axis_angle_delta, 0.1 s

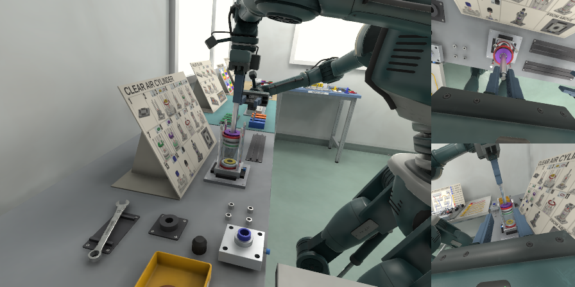R 424 -256 967, 12 99 -1, 99 -12 0, 40. L 444 -64 1016, 1 0 -100, -5 -100 0, 15. Base. Camera 376 608 1143, 16 -92 -37, -98 -20 7

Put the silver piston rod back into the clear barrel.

right position: 0.0 0.0 0.0
left position: -0.1 0.0 -2.1; gripper: 0.0
base: 0.0 0.0 0.0
